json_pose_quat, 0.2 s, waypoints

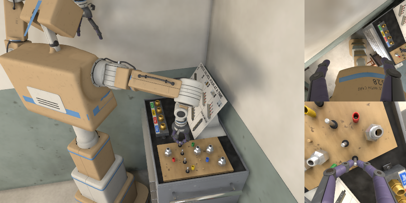R 167 -510 49, 0 0 -100, 0 100 0, 4, tips 0 -11 146, 0 10 147. L 296 60 535, 0 0 -100, 0 -100 0, 126, tips 0 75 146, 0 -74 147. Base. Camera -552 -729 941, 69 36 -63, 42 -91 -6
{"right": {"position": [0.167, -0.510, 0.049], "rotation": [0.000, 0.002, 1.000, 0.000], "gripper": 0.004, "thumb": [0.000, -0.011, 0.146], "index": [0.000, 0.010, 0.147]}, "left": {"position": [0.296, 0.060, 0.535], "rotation": [0.001, -1.000, 0.000, 0.001], "gripper": 0.126, "thumb": [0.000, 0.075, 0.146], "index": [0.000, -0.074, 0.147]}, "base": [0.000, 0.000, 0.000]}

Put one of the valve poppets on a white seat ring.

{"right": {"position": [0.166, -0.510, 0.049], "gripper": 0.000, "thumb": [0.000, 0.000, 0.141], "index": [0.000, -0.006, 0.140]}, "left": {"position": [0.295, 0.060, 0.535], "rotation": [0.000, -1.000, 0.000, 0.000]}}
